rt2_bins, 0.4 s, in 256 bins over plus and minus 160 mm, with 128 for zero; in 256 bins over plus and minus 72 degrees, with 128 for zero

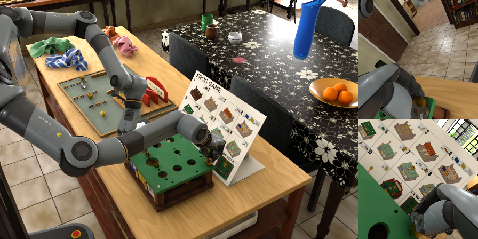R 703 -234 130, 0 0 -100, 89 45 0, 0, tips 25 52 117, 25 59 126, 6 53 124, -14 42 56. L 435 -60 130, 0 0 -100, 47 88 0, 16, tips 18 -29 123, 25 -61 124, 6 -62 124, -13 -40 59. Base. Camera 326 -1125 983, 23 78 -58, 96 -29 -1

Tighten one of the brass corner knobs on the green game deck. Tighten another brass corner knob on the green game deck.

0 127 130 128 128 128 114 254 128 129 128 128 128 128 128 128 128 128 128 128 130 126 128 128 128 92 255 129 123 124 128 131 126 128 130 126 128 128 127 128 128 128
